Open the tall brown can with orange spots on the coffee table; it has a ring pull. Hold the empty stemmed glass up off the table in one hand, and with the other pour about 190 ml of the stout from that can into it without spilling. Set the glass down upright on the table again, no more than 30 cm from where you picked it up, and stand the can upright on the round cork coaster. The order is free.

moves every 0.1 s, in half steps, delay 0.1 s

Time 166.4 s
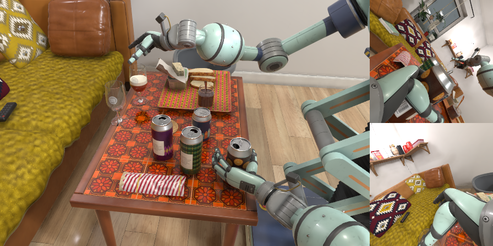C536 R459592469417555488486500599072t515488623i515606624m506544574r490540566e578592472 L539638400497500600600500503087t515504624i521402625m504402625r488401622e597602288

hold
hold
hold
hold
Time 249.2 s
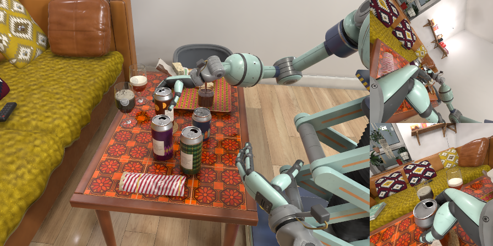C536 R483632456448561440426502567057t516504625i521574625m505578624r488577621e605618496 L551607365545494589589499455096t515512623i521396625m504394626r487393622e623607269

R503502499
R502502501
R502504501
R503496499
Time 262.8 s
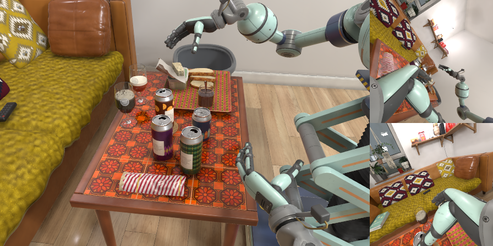C536 R499587475448561440425502567096t516488623i521606624m504607626r487607622e609599517 L551607365545494589589499455096t515512623i521396625m504394626r487393622e623607269

done
